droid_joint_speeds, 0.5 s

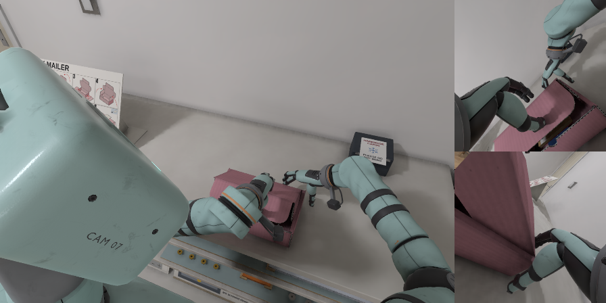R joints 59 48 -47 76 118 -64 -33, 589 -149 44, 5 16 -99, 31 94 17, 81, tips 13 -8 104, 18 86 105, 3 86 105. L joints 56 -1 -51 111 41 -145 116, 450 -85 153, 35 0 -94, -94 1 -35, 43, tips 13 -12 104, 17 -68 105, 4 -68 105. Torso joints 213. Base. Camera 20 -184 691, 68 30 -67, 38 -92 -3

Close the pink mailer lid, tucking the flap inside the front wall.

[-0.02, 0.00, -0.01, 0.05, -0.04, 0.03, 0.03, 0.00, 0.000, 0.000, 0.000, 0.000, 0.000, 0.000, 0.000, 0.000, 0.000, 0.13, 0.28, -0.50, -0.01, -0.45, 0.35, 0.26, 0.78, 0.003, -0.038, -0.004, 0.000, 0.025, -0.002, 0.000, 0.015, -0.002, 0.001, 0.000, 0.000, 0.000]
